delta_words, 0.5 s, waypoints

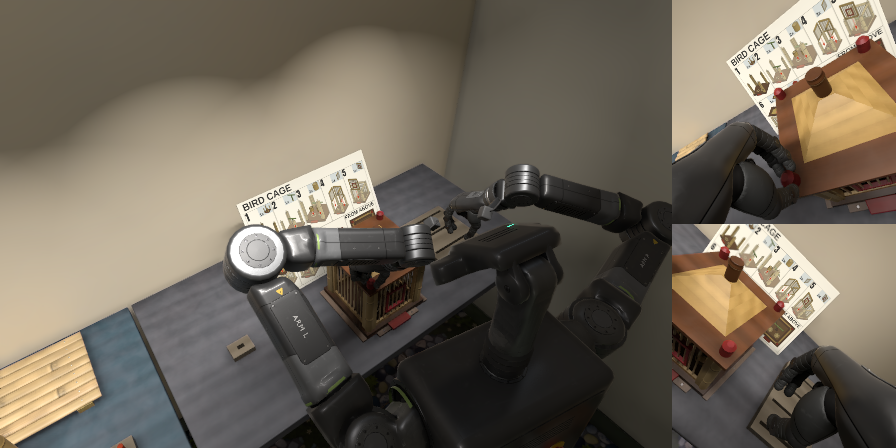R 295 776 794, 0 100 0, -70 0 71, 28, tips 15 25 125, 23 68 126, 6 68 125, -10 40 66, -22 39 59. L 66 795 655, 0 100 0, 76 0 -64, 13, tips 15 -32 124, 24 -60 125, 6 -61 126, -10 -40 64, -21 -40 57. Base. Camera 1013, -1 68 73, 100 2 0

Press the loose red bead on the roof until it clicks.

R right 0 tipaway 0t500500500i500500500m500500500r500500500l500500500 L up 3 tipaway 0 open 3t500503500i500498500m500498500r500500500l501500499 B500500500
